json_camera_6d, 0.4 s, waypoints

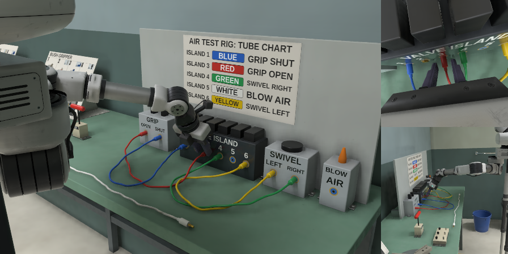R 40 73 1183, 35 65 68, 77 22 -60, 32. Base. Camera 521, -1 -95 -33
{"arm": {"position": [0.040, 0.073, 1.183], "rotation": [0.540, -0.730, 0.419, 0.766, 0.220, -0.604], "gripper": 0.032}, "base": [0.000, 0.000, 0.000]}

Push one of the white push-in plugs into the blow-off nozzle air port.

{"arm": {"position": [0.015, 0.042, 1.123], "rotation": [0.651, -0.695, 0.306, 0.629, 0.267, -0.730], "gripper": 0.032}, "base": [0.000, 0.000, 0.000]}
